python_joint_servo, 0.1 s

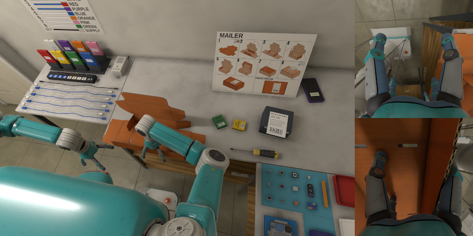R joints 46 17 -61 91 52 -96 -60, 364 -47 776, -7 0 -100, -67 74 5, 126, tips 0 -73 123, 73 0 123, 0 74 123, -73 0 123. L joints 56 58 -86 134 56 -76 -46, 271 211 818, 2 -2 -100, 74 67 0, 126, tips 0 73 123, 73 0 123, 0 -72 123, -73 0 123. Torso joints 468. Base. Camera 93 -316 1653, 44 20 -87, 20 -97 -13
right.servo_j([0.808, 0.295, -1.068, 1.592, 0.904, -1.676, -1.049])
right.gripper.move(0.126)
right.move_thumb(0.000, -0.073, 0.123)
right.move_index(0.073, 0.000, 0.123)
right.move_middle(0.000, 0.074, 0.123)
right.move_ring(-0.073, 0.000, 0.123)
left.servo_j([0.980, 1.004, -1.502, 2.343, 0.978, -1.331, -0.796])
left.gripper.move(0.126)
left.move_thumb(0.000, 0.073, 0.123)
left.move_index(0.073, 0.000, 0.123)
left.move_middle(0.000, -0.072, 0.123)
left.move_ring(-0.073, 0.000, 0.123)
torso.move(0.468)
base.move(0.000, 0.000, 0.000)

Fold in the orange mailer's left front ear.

right.servo_j([0.794, 0.286, -1.062, 1.521, 0.950, -1.654, -1.105])
right.gripper.move(0.118)
right.move_thumb(0.000, -0.051, 0.129)
right.move_index(0.072, 0.000, 0.124)
right.move_middle(0.000, 0.072, 0.123)
right.move_ring(-0.056, 0.000, 0.128)
left.servo_j([0.949, 0.977, -1.526, 2.294, 0.938, -1.311, -0.808])
